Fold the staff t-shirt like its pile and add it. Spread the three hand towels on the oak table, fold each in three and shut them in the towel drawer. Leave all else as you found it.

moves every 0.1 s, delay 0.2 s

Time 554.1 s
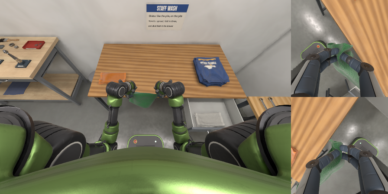C563 R523658338500598519567514427000t500492642i512509645m488509645e555654245 L473658337500598519566485574001t500509642i512491644m488490645e443654244 E500563

R500538506497503500500 L500537506497498500500
R500536507497503500500 L500536507497497499500
R501534508497503501500 L499534508497497499500
R501531510497503501500 L499531511497496499500
R500529514497504501500 L500528515497495500500
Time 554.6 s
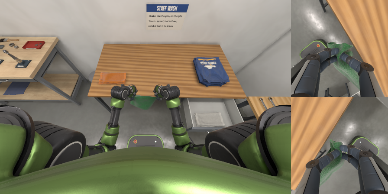C563 R523674340500599514565511425000t500492642i512509645m488509645e556654242 L473674340500599515564489576001t500509642i512491644m488489645e442654240 E500563

R500527520497505500500 L500526521497494500500m500516493
R500525525497506500500 L501525526496494500500
R500522530497507501500 L500523530496494499500
R500520532497507501500 L500520533497494499500
R500517533497506500500 L500516534497494499500
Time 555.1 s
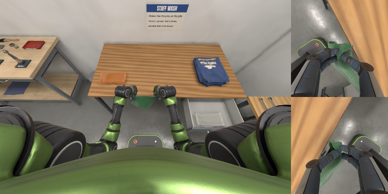C563 R523686346500600509560507420000t500492642i512509645m488509645e554654246 L472687347500600509558492581001t500509642i512491644m488489645e444654246 E500563

R500514533497506500500 L500513534497494500500
R500510534497505500500 L500509534498495500500
R500508535498505500500 L500507535498495500500
R500506535498504500500 L500506536498495500500
R501506536498504500500 L500505536498495500500
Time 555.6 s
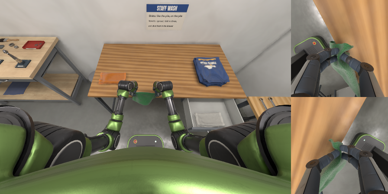C563 R523694360500600504553503415000t500492642i512509645m488509645e551653260 L472694360500600504551496586001t500508642i512491644m488489645e447653259 E500563

R501505535498504500500 L500506535498496500500
R501506533498504500500 L500506533498496500500
R500507530499504500500 L500508530
R500507527 L500509527500497500500
R500507524500503500500 L500509523i500515494
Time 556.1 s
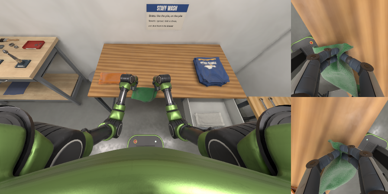C563 R523697375500600500547500412000t500493642i512509645m488509645e548649275 L472697375500600500545500589001t500508642i512491644m488489645e449649274 E500563

R500507521 L500509520501498500500
R500507518 L500509517
R500506516501501500500 L500508515501498500500t500482491
R500505513 L500507512
R500504510501501500500 L500506510
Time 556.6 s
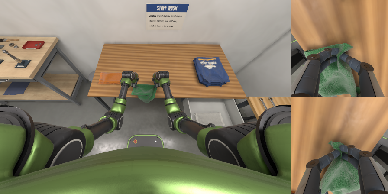C563 R523700385500600499544499410000t500493642i512509645m488509645e547645284 L472701385500600500543500590001t500508642i512492645m488489645e450645284 E500563

R500503506 L500505506500499500500i500515493
R500501503
Lm500517493
hold
hold
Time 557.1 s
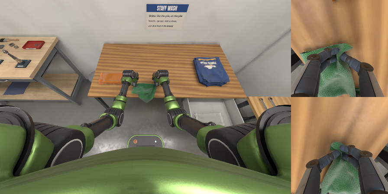C563 R523702389500600500543500410000t500493642i512509645m488509645e546644288 L472703390500600500541500591001t500508642i512492645m488489645e451643288 E500563

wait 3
L499501499
R500497501 L499498501
R500493504 L499494503
R500489507 L500489506
R500487509 L500485509
R500485510 L500482510
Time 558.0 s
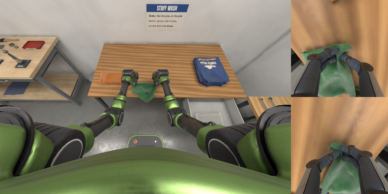C563 R523701390500600500543500410000t500493642i512509645m488509645e546643289 L472702390500600500541500591001t500508643i512492645m488489645e451643288 E500563

R500484511 L500481510
R500486509 L500484508
R500488507 L500486508
R500492504 L500491505m500517492
R501495502
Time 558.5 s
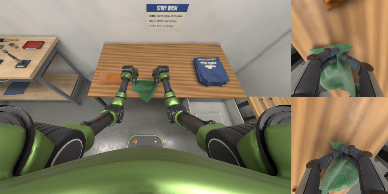C563 R523696395500600500543500410000t500493642i512509645m488509645e546641293 L472696394500600500541500591001t500508643i512492645m488489646e451641292 E500563

hold
hold
R500499499
hold
hold
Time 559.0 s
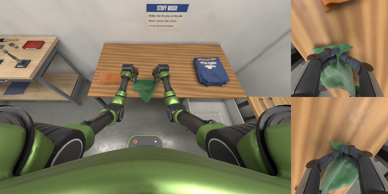C563 R523694396500600500543500410000t500493642i512509645m488509645e545640294 L472694396500600500541500591001t500508643i512492645m488489646e451640293 E500563

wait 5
Lt500487494i500511495m500513495
Lt500491496i500507497m500509496
Lt500494498i500505498m500507497
Lt500496499i500503499m500505498
Lt500497499i500502499m500504498
Lt500498500m500503499
Lt500499500i500502499
Li500501500m500503499
Lt500499500
Lm500502499
hold
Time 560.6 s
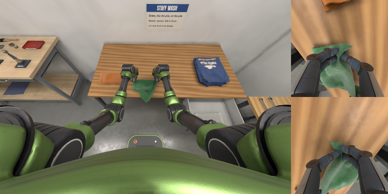C563 R523694396500600500543500410000t500493642i512509645m488509645e545640294 L472694396500600500541500591004t500510644i512490646m488488646e451640293 E500563

hold
hold
L500498498
Lt500499500
hold
Lm500502500
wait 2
R498498496500500501500 Lm500503499
R496497493500499501500 Lt500498499
R494497489500497501500
R492496486500496501500
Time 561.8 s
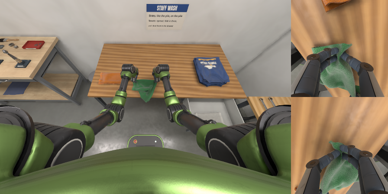C563 R523694395500600500543500410000t500493642i512509645m488509645e545640294 L472694395500600500541500591005t500512645i512490646m488488647e451640293 E500563

R490495483500495502500
R487494480500494503500
R485495478500493503500
R483496477500493503500
R482497476500493503500
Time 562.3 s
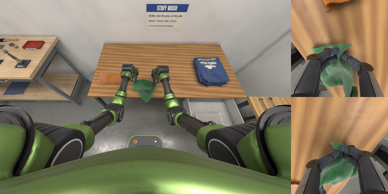C563 R519693390498600500548501412000t500493642i512509645m488509645e546643289 L472694395500600500541500591005t500511645i512490646m488488646e451640293 E500563

R481498477500493503500
R480499477500493503500
R480499477500493503500
R479500477500493504500
R479500478501493504500
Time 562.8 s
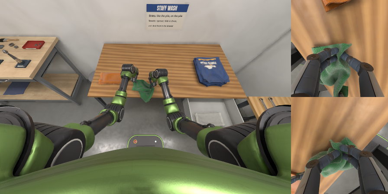C563 R512692381494600500557503418000t500493642i512509645m488509645e545646282 L472694395500600500541500591005t500511645i512490646m488488646e451640293 E500563

R478500479501493504500
R477500480501493504500
R478501481500494504500
R478501482500494504500
R479504484501494503500
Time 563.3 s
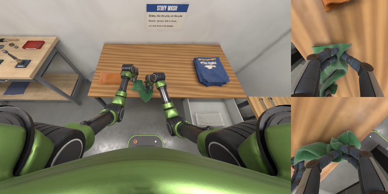C563 R503692372489599500564507424000t500493642i512509645m488509645e545648276 L472694395500600500541500591005t500511645i512490646m488488646e451640293 E500563

R480507485501494503500
R482510487501495502500
R485510490501496502500
R488509493500496502500
R491507495
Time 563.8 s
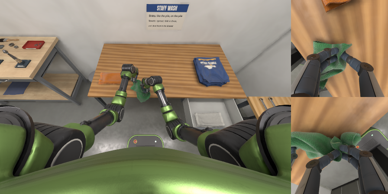C563 R494694366484599500570511430000t500493642i512509644m488509645e545650272 L472694395500600500541500591005t500511645i512490646m488488646e451640293 E500563

R494504497
R497502497
R499501498
hold
hold
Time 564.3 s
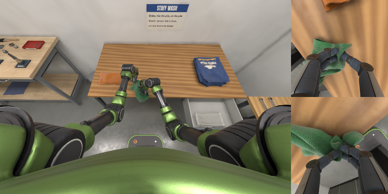C563 R490697364483599499572512432000t500493642i512509644m488509645e544650272 L472694396500600500541500591005t500511645i512490646m488488646e451640293 E500563

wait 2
R498500498
R496500498
R494501497
R492502496
R492504496
R493505496
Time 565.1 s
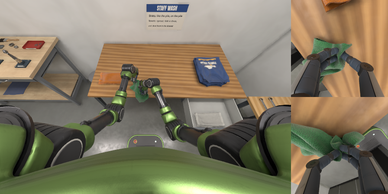C563 R489697364483599499572512432000t500493642i512509644m488509645e544650272 L472694396500600500541500591005t500511645i512490646m488488646e451640293 E500563

R495506497501500500500
R497507498i500486494
R498508498
R499509498
R499509498
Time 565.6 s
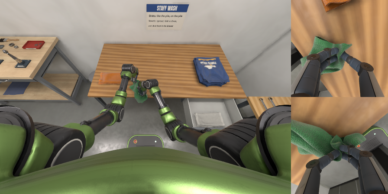C563 R487699363483599499572512432000t500493642i512508644m488509645e543650271 L472694396500600500541500591005t500511645i512490646m488488646e451640294 E500563

R499509498
hold
hold
hold
hold
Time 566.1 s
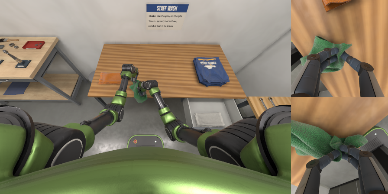C563 R486701363483598500572513432000t500493642i512508644m488509645e543650272 L472694396500600500541500591005t500511645i512490646m488488646e451640294 E500563

L499499501
L498498503
R500505498 L497497504
R500504499 L497497505
L497497505
L498497505
R500504498
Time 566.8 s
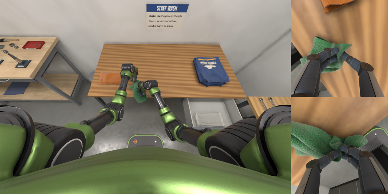C563 R486701363483598500572513432000t500493642i512508644m488509645e543650272 L471693397500600500541500591005t500511645i512490646m488488647e451639295 E500563

hold
hold
hold
L499498502
L498498504
L497497505
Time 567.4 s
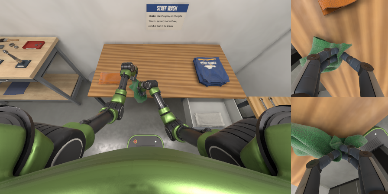C563 R486701363483598500572513432000t500493642i512508644m488509645e543650272 L471693398500600500541500591005t500511645i512490646m488488647e451638296 E500563

L497497505
L498497504
hold
hold
hold
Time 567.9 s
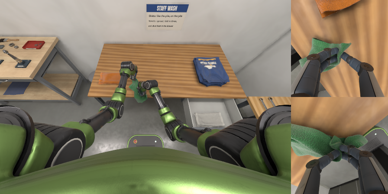C563 R486701363483598500572513432000t500493642i512508644m488509645e543650272 L470692400500600500541500591005t500511645i512490646m488488646e451637298 E500563

Lt500496499i500503499m500504499
Lt500489495i500508496m500509496
Lt500481490i500515493m500516493
Lt500479488i500517492m500518491
R501502499 L500498497m500517492
R502499500 L500496495
R503495501500501499500 L500494493500501500500
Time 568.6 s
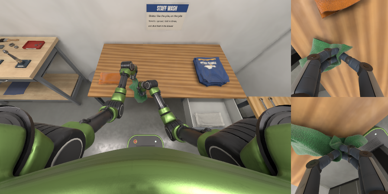C563 R486701363483598500572513432000t500493642i512508644m488509645e543650272 L470692400500600500541500591000t500508643i512491645m488491645e451637298 E500563

R504492502 L500492492
R505489502500501498500 L501491490
R507486503500501498500 L501489489500501500500
R508483504499502498500 L501488488
R509481505500502498500 L501486488501502500500
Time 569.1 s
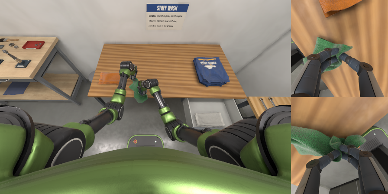C563 R488698363484599500572511431000t500493642i512508645m488509645e543650272 L470689397500600500542500591000t500508643i512492645m488491645e451639296 E500563

R511481505500503498500 L501483487
R513480505501503498500 L501481487501502500500
R516480506501504497500 L501479486502502500500
R519479507501504496500 L502477486502503500500
R522479508501504496500 L502475486502503500500
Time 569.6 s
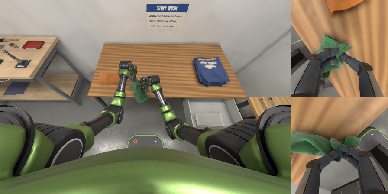C563 R492691366487599500570510429000t500493642i512508645m488509645e543649273 L470683392500600502544499590000t500508643i512492645m488491645e451641291 E500563

R525479509501504496500 L502474486502503500500
R526480508501504497500 L501474486502503500500
R526479508501504497500 L501475484502503500500
R525479507501505496500 L501475484502503500500
R523478506501505496500 L502475483502503500500
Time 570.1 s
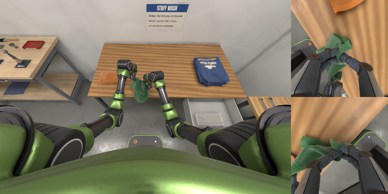C563 R502682369492600502566507425000t500493642i512508645m488509645e544649275 L471673387500600505548496588000t500508643i512492645m488492645e450643287 E500563

R522478504501504496500 L502475483502503500500
R520476502501504497500 L501476482502503500500
R518474499502503498500 L501475482502503500500
R517472497503502498500 L501475481502503501500
R516470495503500498500 L502475481502503501500
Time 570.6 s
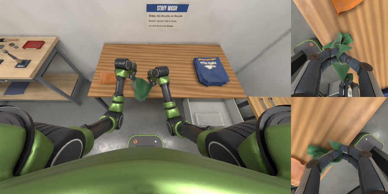C563 R511673372497600504561505421000t500493642i512508645m488509645e545648277 L472663380500600508552493585000t500508643i512492645m488492645e450645284 E500563

R515468494503500499500 L502476480503503501500
R515467493503500499500 L502477480503503500500
R514467491503500499500 L501478480502503500500
R513467490503500499500 L501479480502503500500
R511468489503500499500 L500481479502503500500
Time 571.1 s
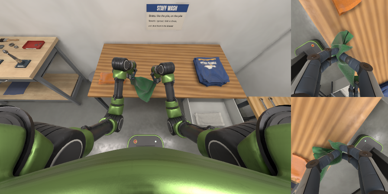C563 R518661370498600509561508421000t500493642i512508645m488509645e546648278 L472653373500599513555490583000t500508643i512492645m488492645e450647280 E500563

R510470488504500499500 L500483478502503500500
R508473487 L500484477503503500500
R505477486503500499500 L500485476503503501500
R503480486503499499500 L500486476503503501500
R501482483503498499500 L500487475502503501500
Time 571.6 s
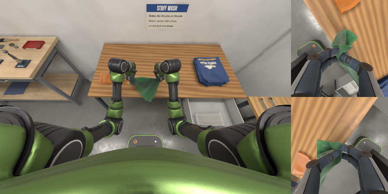C563 R522648366500599514561511421000t500493642i512508645m488509645e547648278 L473646365500599516559487580000t500508643i512492645m488492645e450648277 E500563

R500484480503497499500 L500488475502503501500
R500486477503497499500 L500489474502503501500
R500487474503497499500 L500490473502503500500
R500488472502497500500 L500491473502503500500
R500489471502497500500 L500492474502503500500
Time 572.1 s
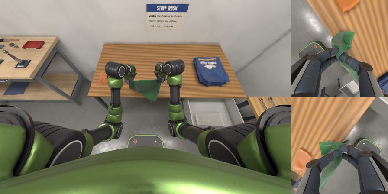C563 R523642359500598518563514424000t500493642i512508645m488509645e547649275 L473641355499598520562485577000t500508643i512492645m488492645e449650272 E500563

R500491472502497500500 L500493477502502501500
R500493473502497499500t500518490 L500494478502502501500
R500495475 L500495480
R500496476501498499500 L501496481501502500500
R499497478501498500500 L500496484501502500500
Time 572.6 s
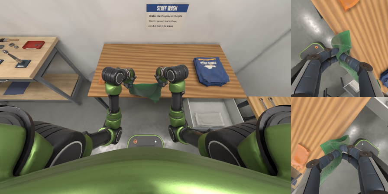C563 R523638348500598522567516427000t500492642i512508645m488509645e548651269 L473638345500597523565483574000t500508643i512492645m488492645e449652265 E500563

R499497480501498500500 L500497485501502500500
R500498483501499500500 L500498487
R500499487501499500500 L500498489
R500499491
hold
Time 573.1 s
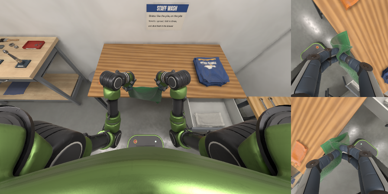C563 R523637340500597523568517429000t500492642i512508645m488509645e549652263 L473637339500597524567482572000t500508643i512492645m488492645e448653261 E500563

hold
hold
hold
hold
hold
